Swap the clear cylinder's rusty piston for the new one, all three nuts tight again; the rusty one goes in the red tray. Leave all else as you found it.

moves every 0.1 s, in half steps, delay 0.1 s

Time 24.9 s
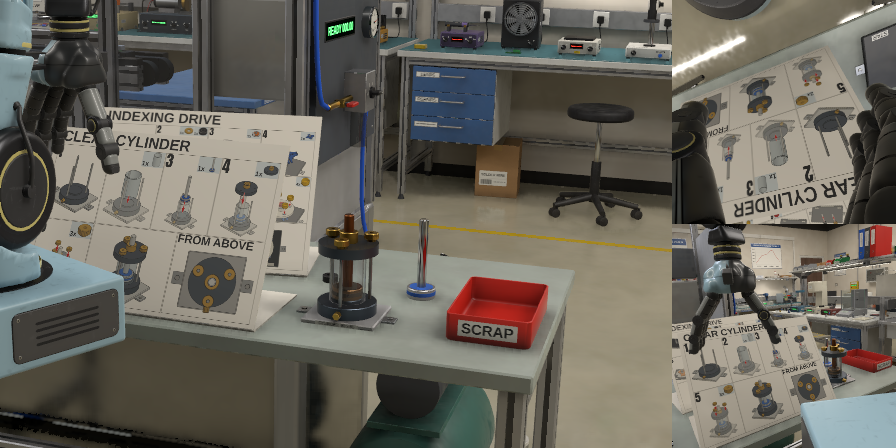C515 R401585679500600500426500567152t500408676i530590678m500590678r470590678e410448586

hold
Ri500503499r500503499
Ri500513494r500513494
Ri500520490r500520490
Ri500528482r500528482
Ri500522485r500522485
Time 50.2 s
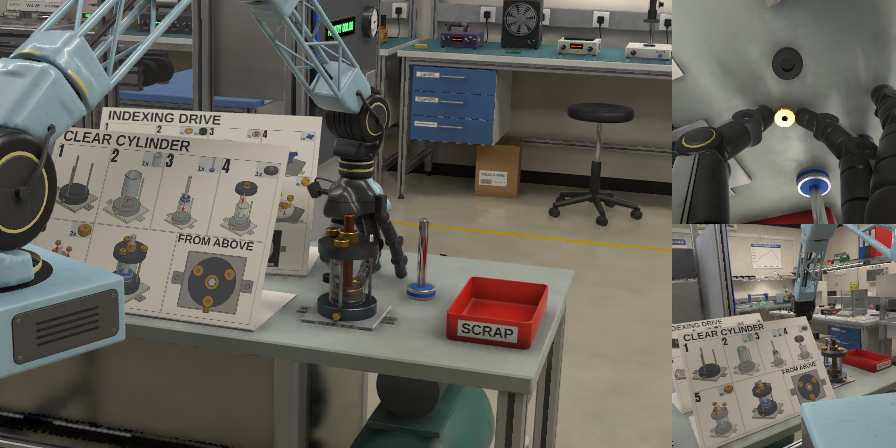C515 R511642712500600500567500574020t500478676i530595677m500521678r470595677e456498644

R500480500t500492500i500517491m500506500r500517491
R500456497502500501500i500519489m500503500r500519489
R498424493505498504500t500498500i500516489r500516489
R494404485505496507500t500501500i500513490r500513490e489440453
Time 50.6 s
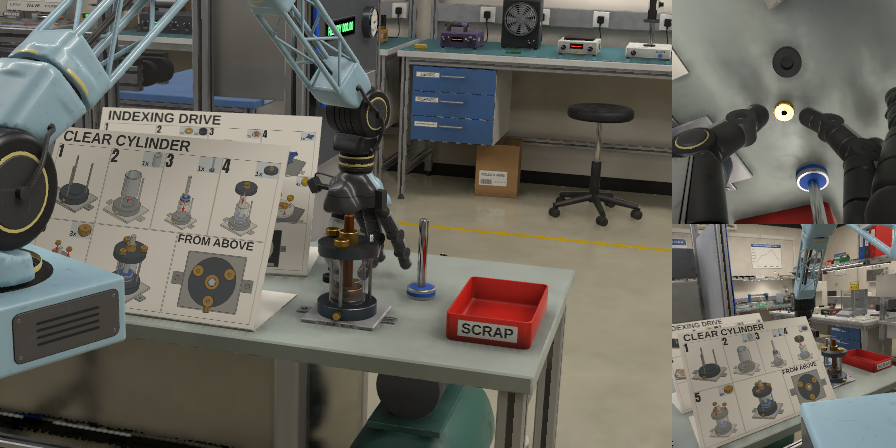C515 R511639712500600500567500574032t500471676i530609669m500527678r470609669e455496643

R488390473508494509500i500511491r500511491e485428438
R479390458509494512500
R473396441510494513500
R469408430509494515500
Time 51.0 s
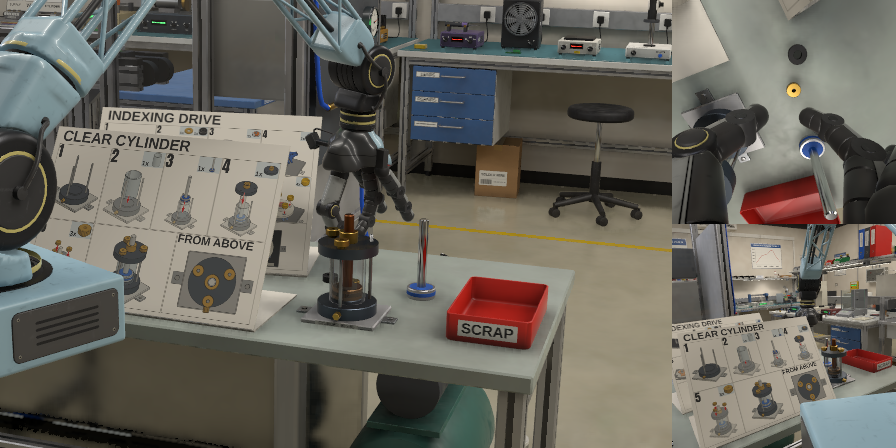C515 R509618707495600505564499577031t500472676i530623658m500526678r470623658e453482631

R462430419509494515500i500501499r500501499
R461454416507494513500
R469492430505496509500
R478524450504496508500
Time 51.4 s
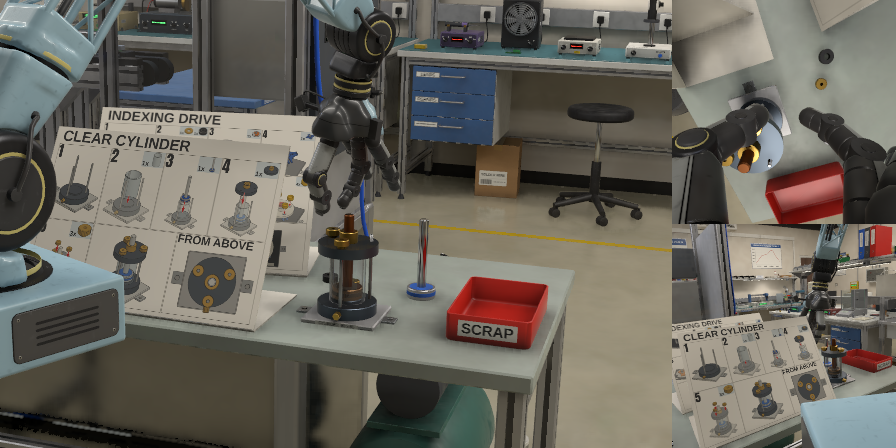C515 R502603692486598512561499579031t500472676i530624657m500526678r470624657e450468613

R487546475
R495544486
R498526496500500503500
hold
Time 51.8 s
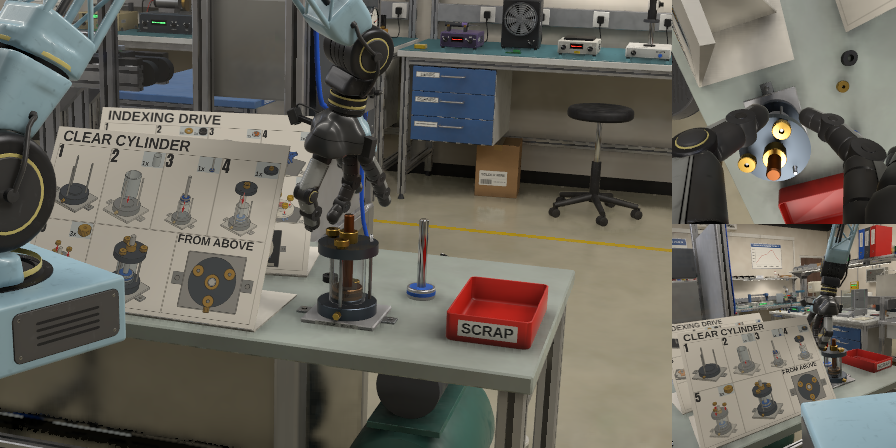C515 R498610685483598513560500580031t500472676i530624657m500526678r470624657e452468610

hold
hold
hold
R510500516t500503500m500497500
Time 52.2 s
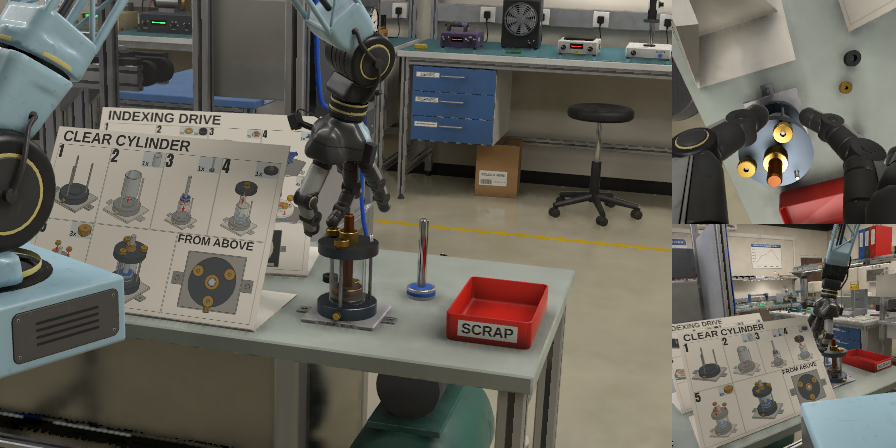C515 R498611685482597514560500580031t500472676i530624657m500526678r470624657e453468610

R520500526i500499501m500495499r500499501
R529502512t500501500i500501500m500499500r500501500
R534500486t500501500m500498500
R541498471t500506498i500496503m500492497r500496503
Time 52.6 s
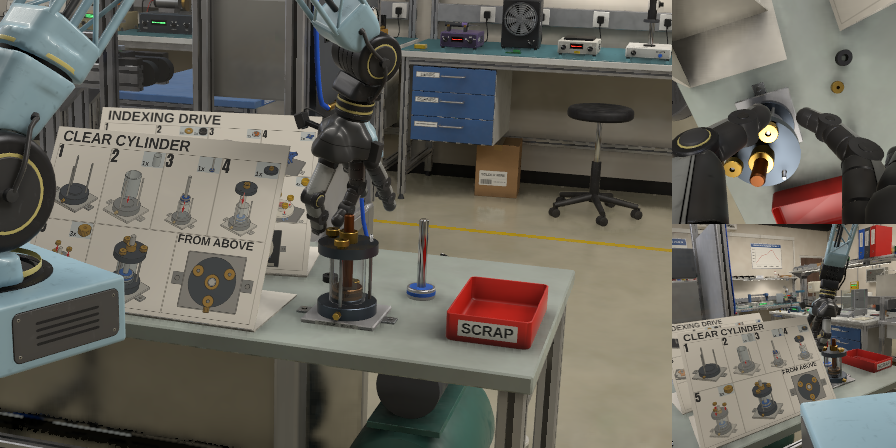C515 R501611689481597513560500580026t500474676i530625657m500523677r470625657e455470612

R547500466t500514496i500493506m500484495r500493506
R520504455t500520494i500491508m500482493r500491508
R478504447t500518495i500493505m500490496r500493505
R458500462t500500501i500505496m500513505r500505496
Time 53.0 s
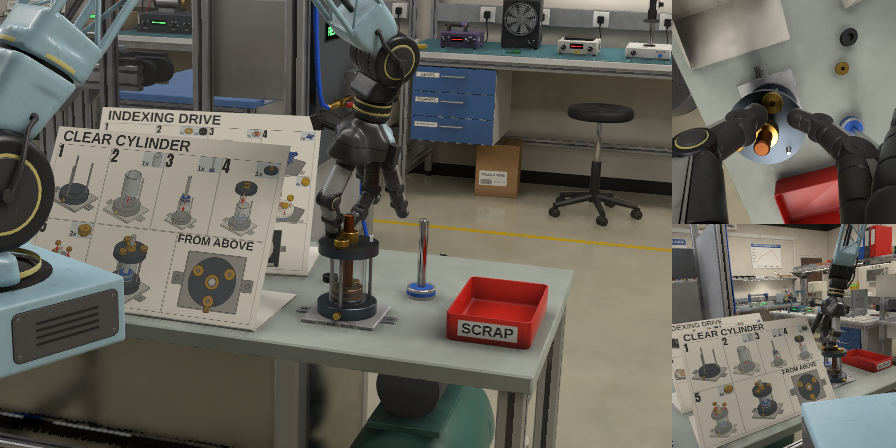C515 R507611682481597513560501580012t500475675i530616664m500510673r470616664e457470609

R456500488t500493503i500508494m500510504r500508494
R448504515i500510492m500503502r500510492
R445506525t500496501i500506495r500506495
R478508548i500504496m500490499r500504496
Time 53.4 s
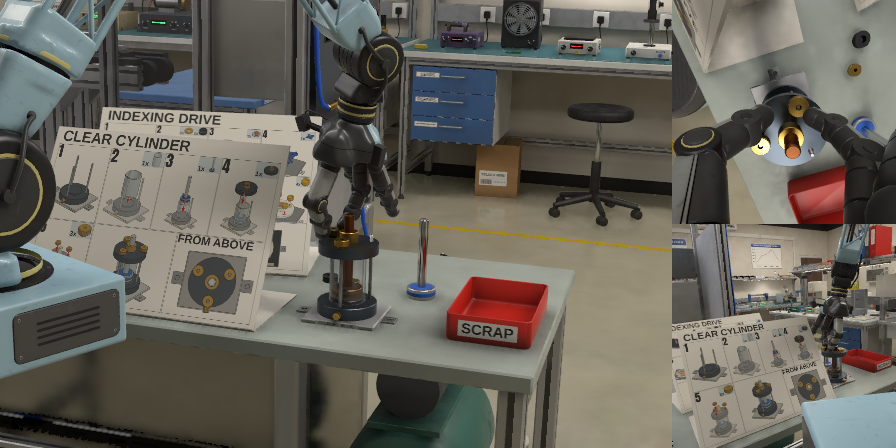C515 R501610678483597515561499579034t500476676i530621661m500534680r470621661e453466606

R526506564m500487498
R551502542
R544500499i500504496m500498499r500504496
R542496472i500503497r500503497
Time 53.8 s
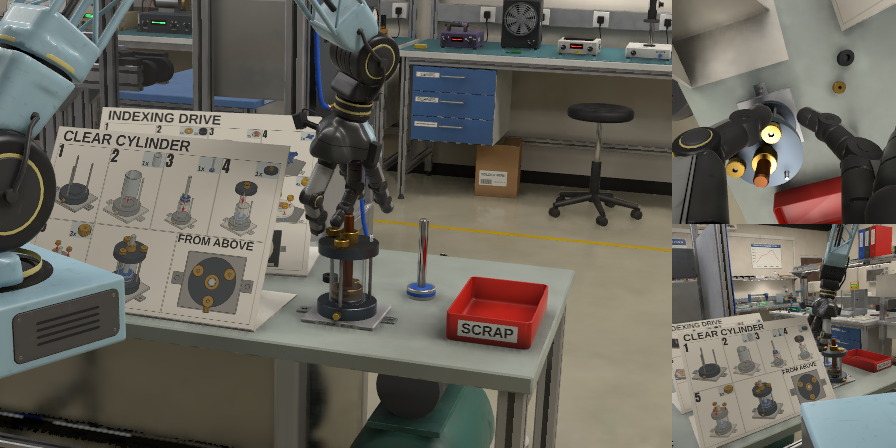C515 R501611688481597513560501580026t500474676i530621660m500523679r470621660e455470612

R547498466
R521502453t500509498
R478502444t500512497i500503497r500503497
R453498463t500510498
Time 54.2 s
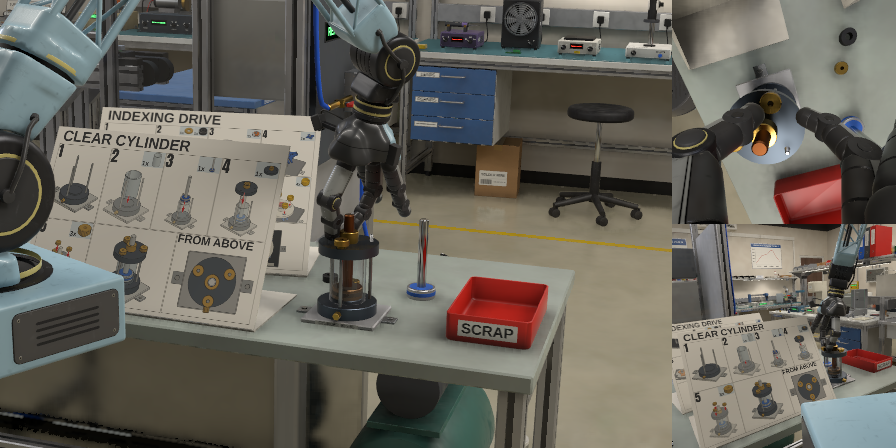C515 R507611683481597513560501580033t500467677i530620661m500523678r470620661e457470609

R457498494t500503499i500503497r500503497
R454502517t500499500i500503497m500494499r500503497
R449502523i500503497m500489498
R482502546i500503497m500483497r500503497
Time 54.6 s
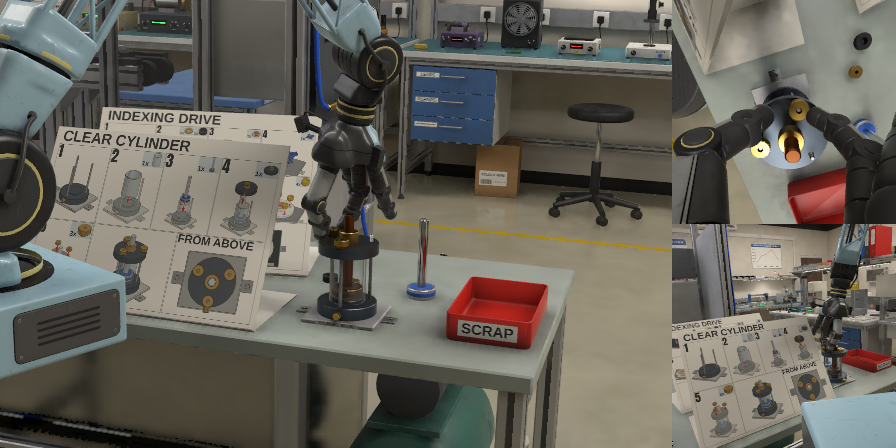C515 R500611679482597514561499580035t500477675i530618662m500536680r470618662e453466606

R529502563i500503497m500483496r500503497
R551502542m500494498
R544500499i500505496m500501500
R542496472t500501500m500504501e511504496
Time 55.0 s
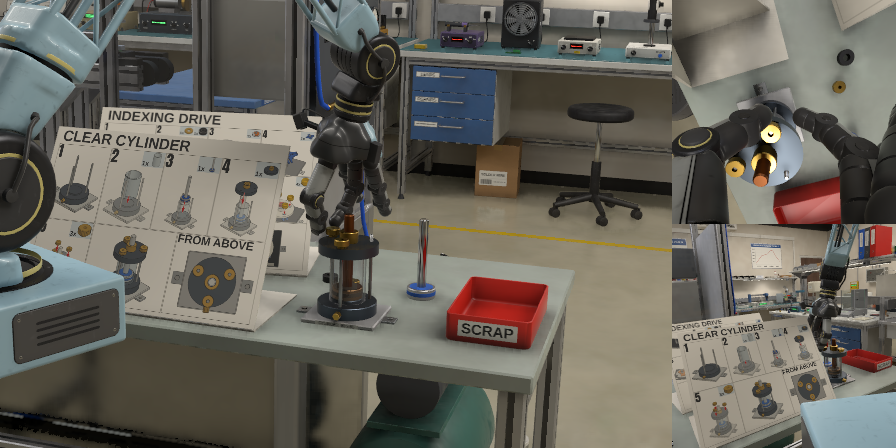C515 R501611688481597513560501580022t500474676i530616665m500519677r470616664e455470612

R547500466r500506495e511502493
R520502455t500509499i500505496e499488479
R478500444t500513497i500504496e483474466
R454498461t500510498r500505496e474474475
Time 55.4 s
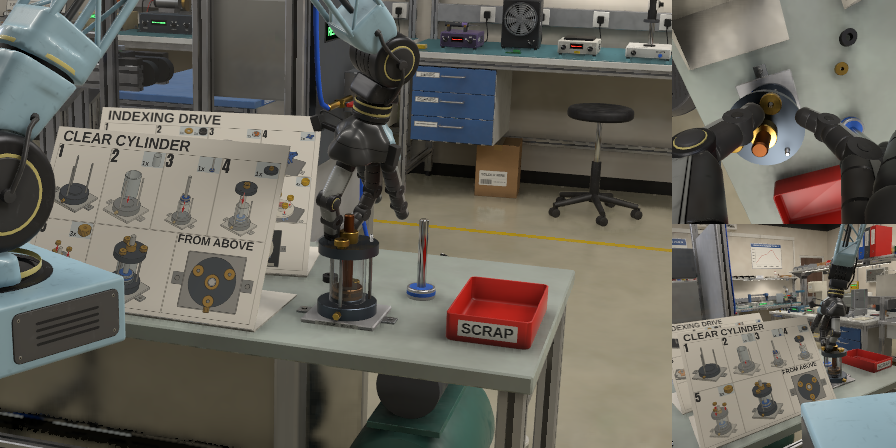C515 R507611682481597513560501580029t500470677i530621660m500522678r470617664e457470610

R455498496t500503499i500504496r500505496e478486493
R452502519t500499500i500503497r500505496e479492504
R449502523m500489498r500504496
R483500545t500497501m500483497r500503497
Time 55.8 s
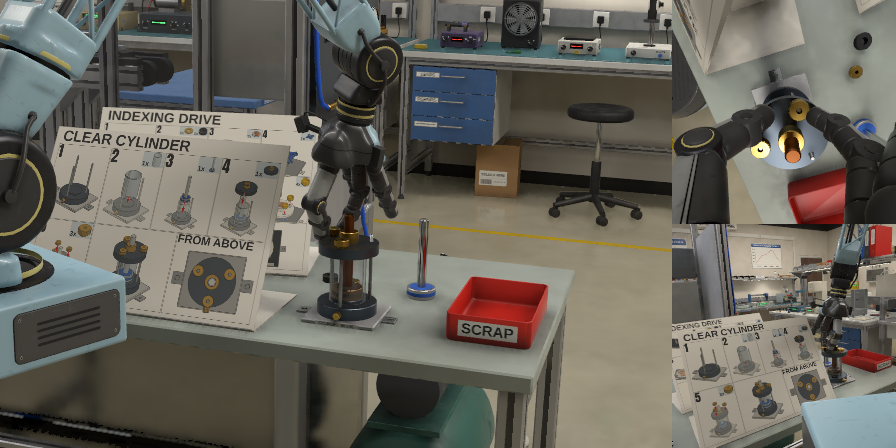C515 R500611679482597514561499580035t500477675i530621661m500536680r470622660e452466607

R529500563i500503497m500482496
R549502544m500493498
R543502500i500503497m500501500
R541498474i500503497m500504501
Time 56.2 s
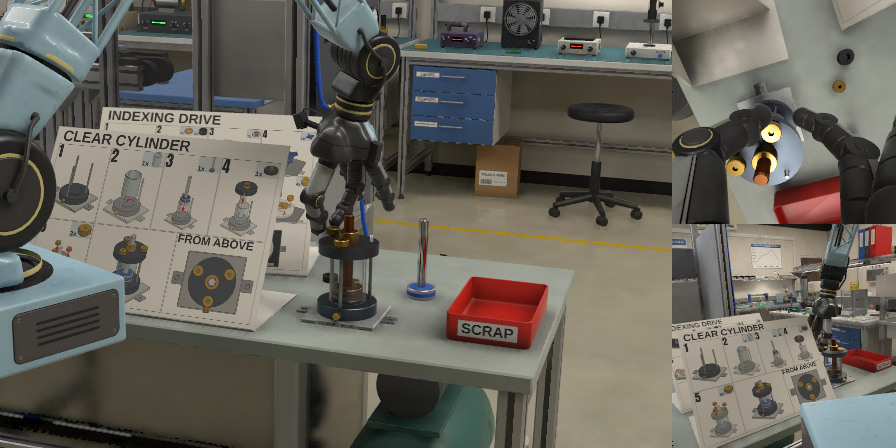C515 R501611688481597513560501580022t500474676i530619662m500519677r470624657e454470612

R549500467t500504499i500503497
R520502455t500509498i500503497
R478500444t500513496
R454498461t500510497
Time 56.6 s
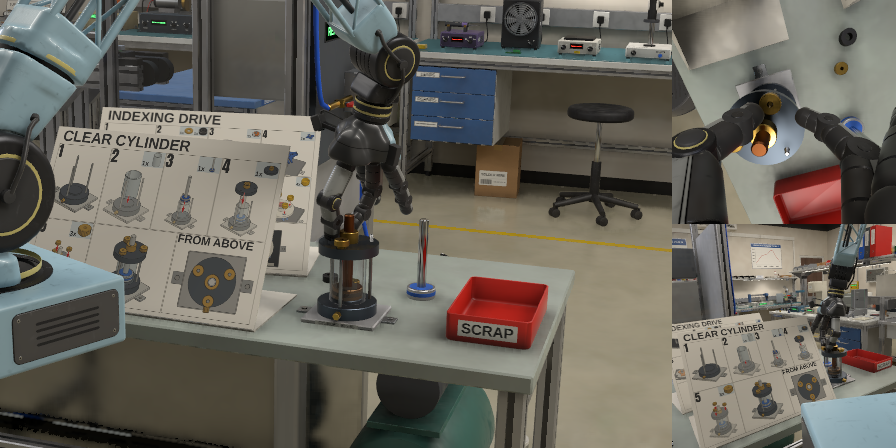C515 R507611682481597513560501580029t500470677i530617664m500522678r470624657e457470609

R458498495t500504499
R454502517t500499501
R448502525m500490498
R480502545t500497501m500484497
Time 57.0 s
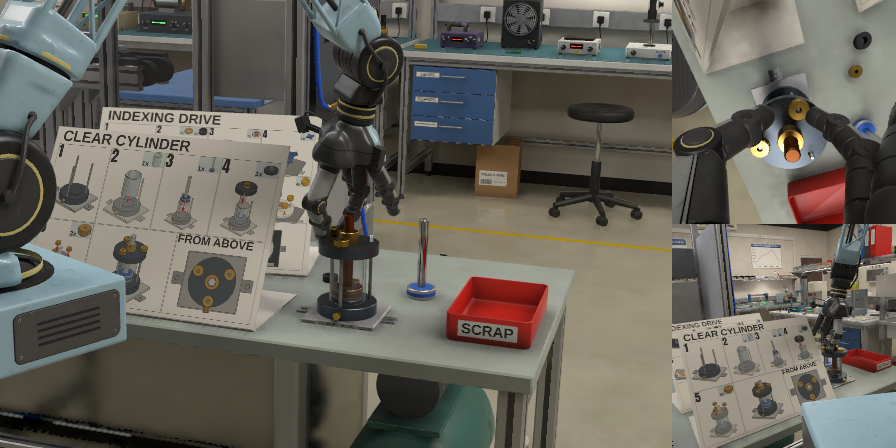C515 R500611679482597514561499580034t500478675i530616665m500535680r470624657e453466606

R529502563i500506495m500482496
R549502544m500493498
R543500500m500501500
R541496474i500505496m500504501
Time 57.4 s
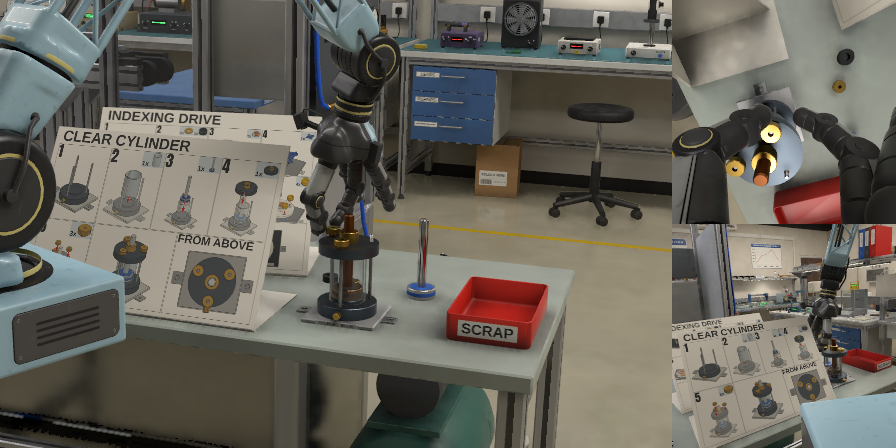C515 R501611688482597513560500580021t500475676i530617664m500520677r470624657e455470612

R547500466t500504499i500505496
R520500455t500510498i500505496
R479500443t500513497i500504496
R454498461t500510497
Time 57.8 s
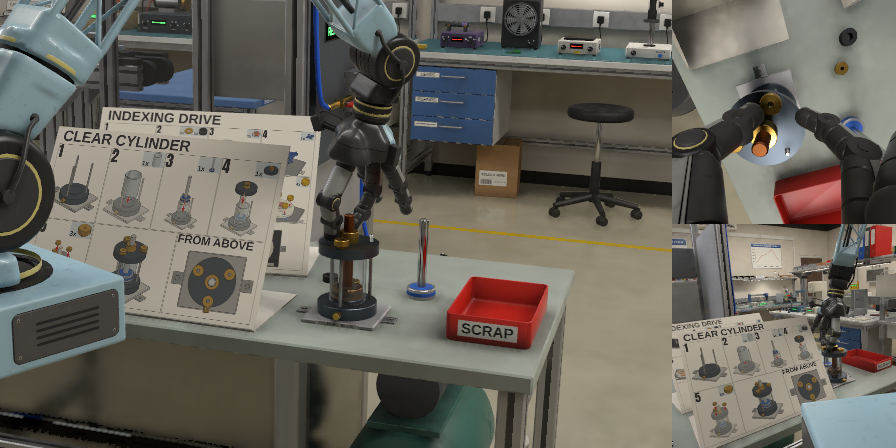C515 R507611682481597514560501580029t500470677i530622660m500522678r470625657e457470609

R458498495t500503499
R454502517t500499500
R446502524t500497501m500490498
R468502531m500484497
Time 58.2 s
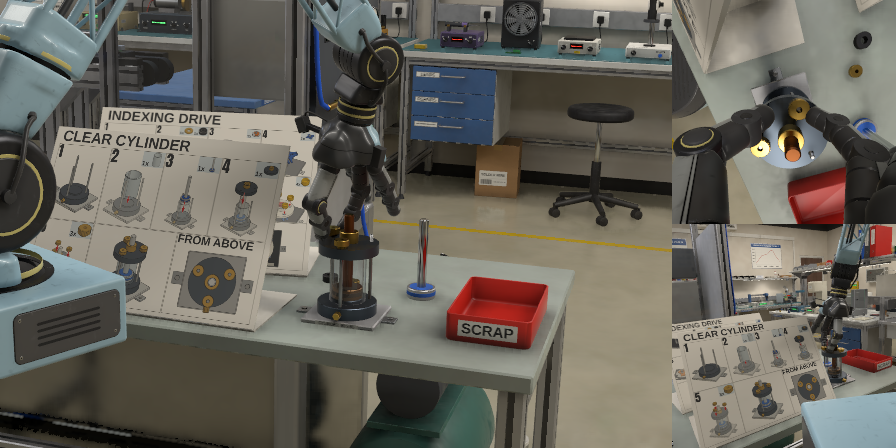C515 R502611678483597514561499579032t500478675i530624657m500533680r470625657e453466606

R506500538m500482496
R521502532m500493498
Rm500501500
hold
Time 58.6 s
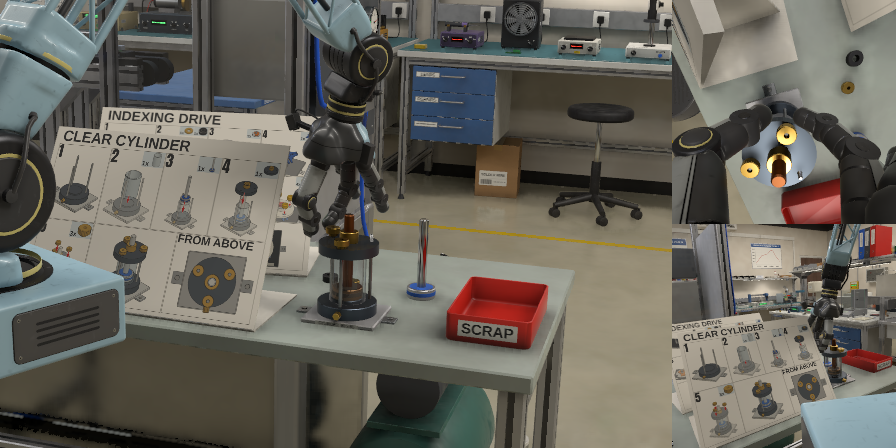C515 R498611684482597514560500580021t500475676i530624657m500520677r470625657e453468610

Rm500504501
R500500500
R505498509
R516498522
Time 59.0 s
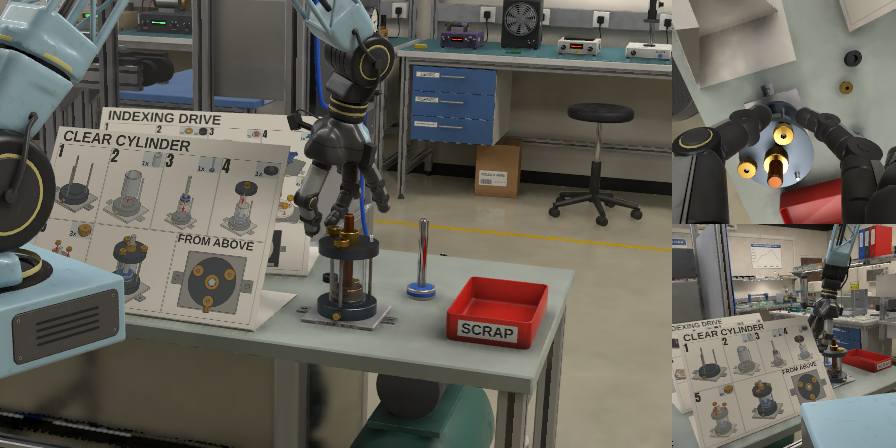C515 R498611685482597514560500580024t500475676i530624657m500523678r470625657e453468610

R527500521
R532502497
R538500477
R549500470
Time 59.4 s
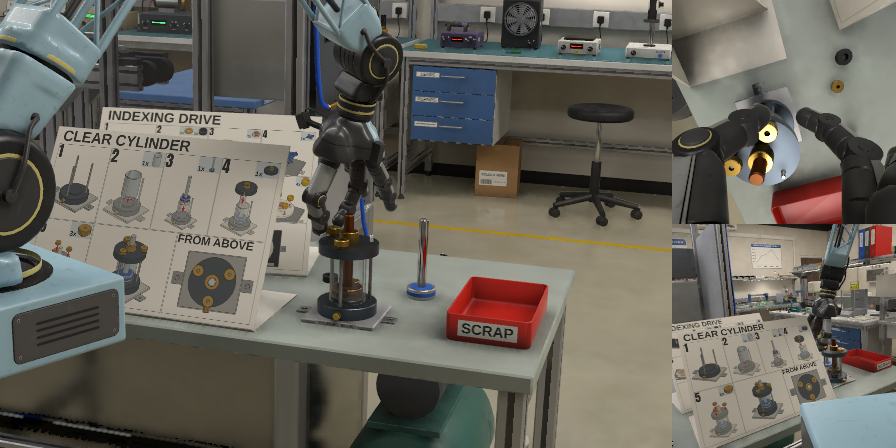C515 R501611689481597513560500580026t500474676i530624657m500523678r470625657e455470612

R537500463t500507498
R498500448t500513497
R477498442t500514496
R472498465t500510497
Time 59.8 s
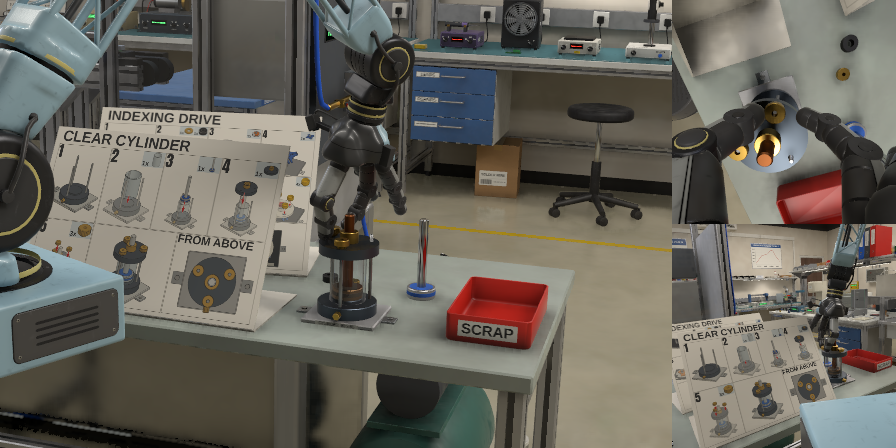C515 R504611682481597514561500579029t500471677i530624657m500523678r470625657e457469608

R459500506t500502500m500498500
R446502521t500498501m500494499
R460502535497496500500m500487498
R502500562t500497501m500482496
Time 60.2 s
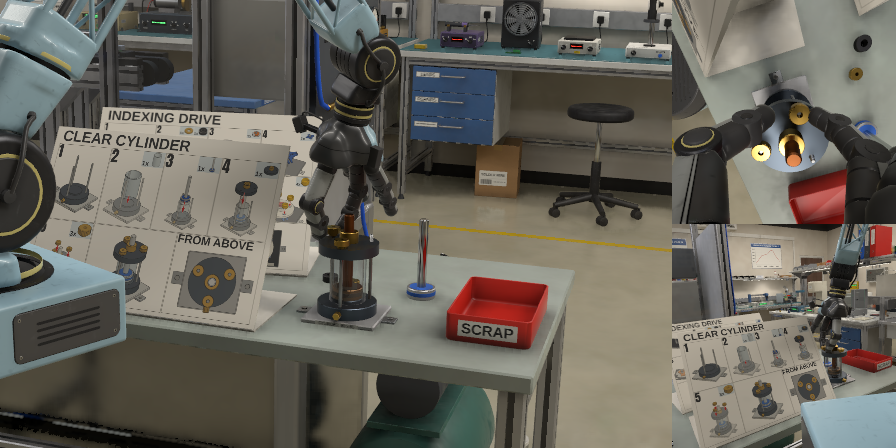C515 R499611679482597514561499579036t500478675i530624657m500537681r470625657e453466606

R540502559m500484496
R548502520m500497499e520522520
R540498481m500502501
R549498470m500505501
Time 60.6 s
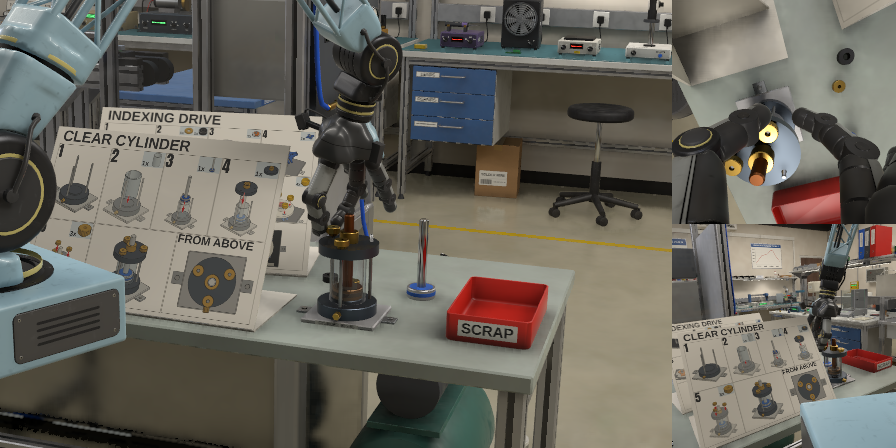C515 R501611688481597512559501581022t500473677i530624657m500518677r470625657e455471612

R537500463t500507498
R499500446t500512497
R460500451t500512497
R454498477t500507498
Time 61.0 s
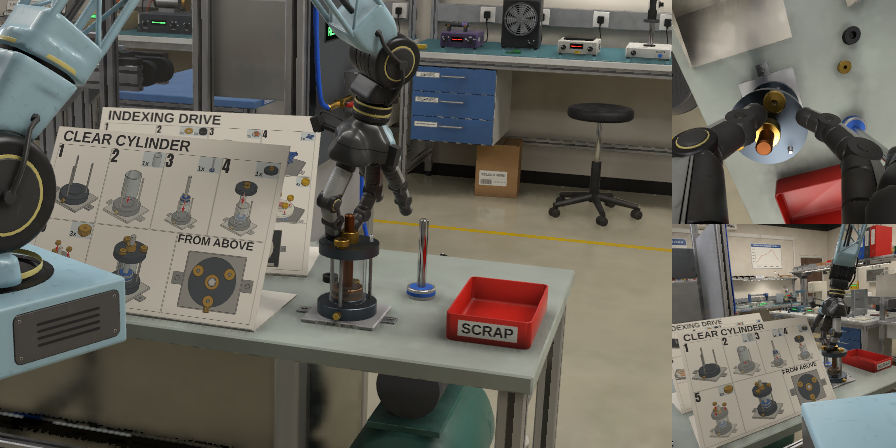C515 R506611680481597513560501580027t500473676i530624657m500523678r470625657e456469609

R457500510500500500500t500501500
R446502521t500498501m500493499
R461500533t500497501m500487498
R504500559m500481497
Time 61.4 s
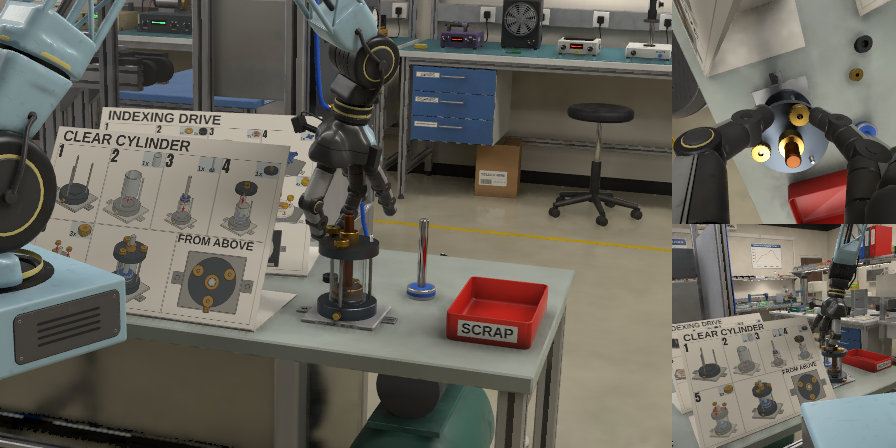C515 R500611678483598514561500580035t500478675i530624657m500536680r470625657e452466607

R543502559m500485496
R547504521m500497499
R542498482m500503500
R549496470m500505501
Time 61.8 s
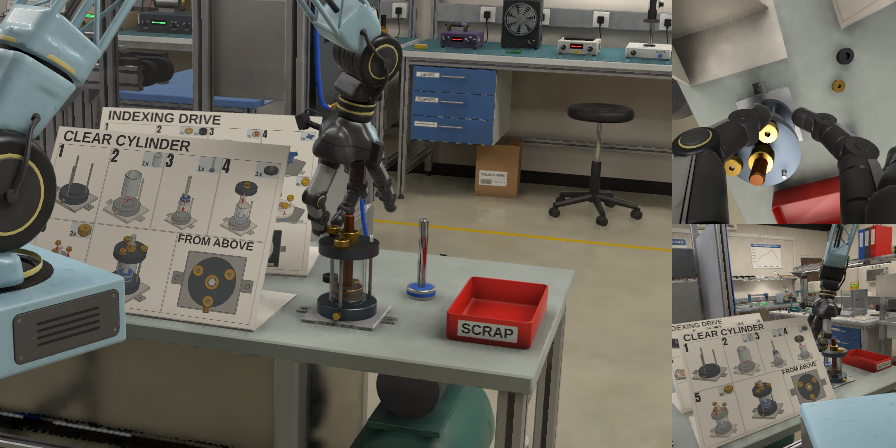C515 R501611688481597512560501580022t500472677i530624657m500518677r470625657e455471612

R537500463t500507498
R496500446t500512497
R459500452t500512497
R454498477
